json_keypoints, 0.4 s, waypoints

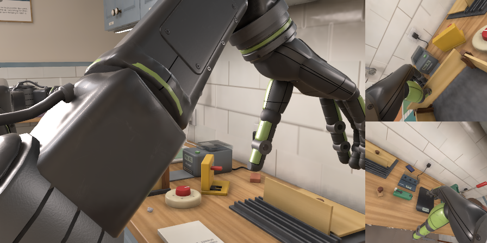R 395 -424 293, -1 0 -100, 97 -26 -1, 96, tips 15 -12 123, 21 106 124, 4 106 125, -13 107 122, -28 104 102. L 518 386 114, 11 24 -97, -98 17 -7, 0, tips 15 -39 124, 20 -54 126, 4 -53 125, -12 -51 121, -27 -52 108. Base. Camera 91 -719 406, 44 88 -17, 89 -45 -1
{"right": {"points": [395.3, -424.2, 412.7, 338.5, -409.4, 293.1, 450.6, -439.1, 292.4], "thumb": [14.9, -12.0, 123.1], "index": [21.1, 105.6, 124.2], "middle": [3.9, 106.3, 125.3], "ring": [-12.5, 106.7, 121.6], "little": [-28.2, 104.4, 102.2]}, "left": {"points": [503.9, 358.2, 229.5, 507.7, 388.2, 113.0, 527.4, 384.7, 114.5], "thumb": [15.3, -38.6, 123.8], "index": [20.4, -53.9, 126.0], "middle": [3.9, -52.8, 125.4], "ring": [-12.5, -51.0, 121.4], "little": [-27.3, -52.0, 108.3]}, "base": [0.0, 0.0, 0.000]}

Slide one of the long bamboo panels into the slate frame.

{"left": {"points": [503.8, 358.5, 219.8, 507.7, 388.4, 103.2, 527.4, 385.0, 104.7], "thumb": [18.2, -68.6, 108.8], "index": [19.2, -28.9, 113.1], "middle": [4.5, -46.9, 122.2], "ring": [-11.9, -47.7, 120.1]}, "base": [0.1, 0.1, 0.000]}
